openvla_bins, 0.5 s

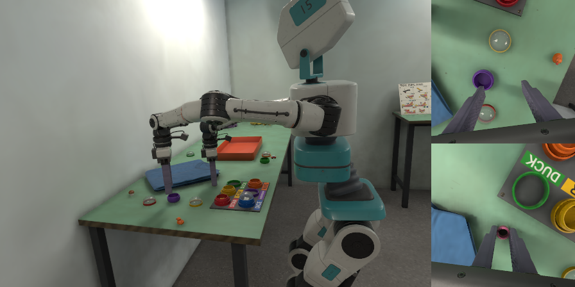R -7 175 1263, 9 97 23, 7 23 -97, 25. L -181 169 1073, 9 97 23, 13 22 -97, 73. Base. Camera 485, -9 -97 -24

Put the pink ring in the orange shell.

155 99 112 128 128 128 40 133 141 167 128 128 128 145 128 128 128
